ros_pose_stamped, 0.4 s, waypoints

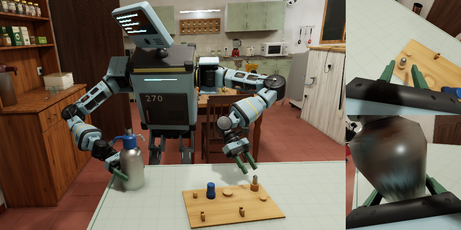R 502 -61 64, 37 88 -30, 92 -39 0, 96. L 470 417 88, 57 49 -66, 65 -76 -1, 44. Base. Camera 1352 265 610, -94 -16 -31, -16 99 -4
right_pose: {position: {x: 0.5025, y: -0.0609, z: 0.0638}, orientation: {x: -0.673, y: -0.446, z: -0.492, w: 0.326}}
right_gripper: {position: 0.0956}
left_pose: {position: {x: 0.4699, y: 0.4174, z: 0.0882}, orientation: {x: -0.857, y: -0.311, z: -0.384, w: 0.147}}
left_gripper: {position: 0.0441}
base: {forward: 0.0000, left: 0.0000, turn_left: 0.000}

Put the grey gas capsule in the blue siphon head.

right_pose: {position: {x: 0.5023, y: -0.0606, z: 0.0639}, orientation: {x: -0.673, y: -0.447, z: -0.492, w: 0.326}}
right_gripper: {position: 0.0800}
left_pose: {position: {x: 0.4918, y: 0.4370, z: 0.0611}, orientation: {x: -0.857, y: -0.311, z: -0.383, w: 0.149}}
base: {forward: 0.0000, left: -0.0001, turn_left: 0.000}
